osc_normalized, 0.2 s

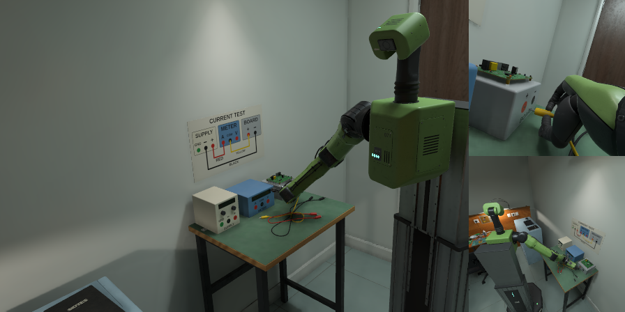R 14 -734 35, -28 -59 -76, -76 -34 55, 2, tips 18 34 106, 18 57 108, 6 45 62, -10 43 56. Base. Camera 869 796 801, -32 -90 -29, -93 35 -8

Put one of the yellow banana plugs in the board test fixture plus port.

[0.010, -0.026, -0.010, -0.042, -0.057, -0.045, 0.99, 0.000, 0.000, 0.000, 0.000, 0.000, 0.000, 0.000, 0.000, 0.000, 0.000, 0.000, 0.000, 0.000, 0.000, 0.000]
